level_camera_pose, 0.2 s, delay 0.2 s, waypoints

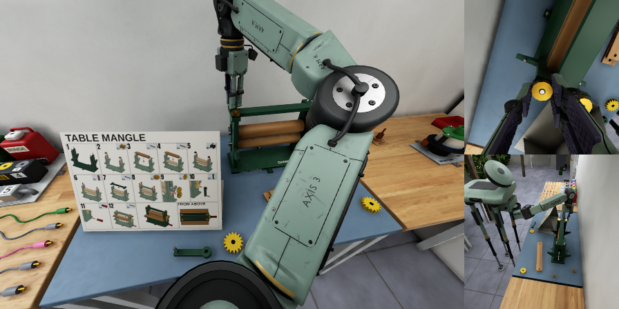R 1 238 521, 0 100 0, 55 0 -84, 25. Base. Camera 513, 0 68 73, 100 0 0
R500560380500600500555500416025 B500500500

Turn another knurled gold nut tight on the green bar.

R500559380500600500474500403016
